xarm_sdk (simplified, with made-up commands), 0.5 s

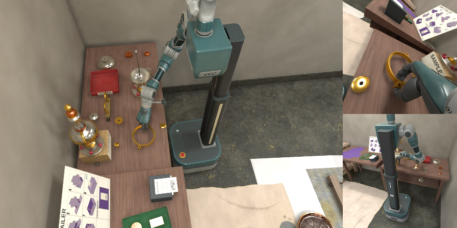R 363 80 760, 0 0 -100, 45 89 0, 23, tips 14 27 124, 24 65 126, 7 66 125, -10 41 57, -22 41 52. Base. Camera 345 866 2165, -9 -51 -86, -99 17 0
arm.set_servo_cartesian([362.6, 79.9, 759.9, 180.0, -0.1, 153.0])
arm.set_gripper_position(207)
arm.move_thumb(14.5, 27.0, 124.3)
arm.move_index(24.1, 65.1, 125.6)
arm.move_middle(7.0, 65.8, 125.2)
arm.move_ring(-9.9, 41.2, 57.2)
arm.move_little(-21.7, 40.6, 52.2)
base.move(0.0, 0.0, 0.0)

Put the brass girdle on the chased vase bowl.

arm.set_servo_cartesian([363.5, 79.5, 768.8, 179.9, 0.1, 153.0])
arm.set_gripper_position(75)
arm.move_thumb(16.9, 51.4, 116.4)
arm.move_index(21.7, 52.5, 122.0)
arm.move_middle(5.6, 54.8, 120.9)
arm.move_ring(-9.9, 42.2, 56.3)
arm.move_little(-21.6, 41.5, 51.3)
base.move(-0.1, 0.0, 0.0)
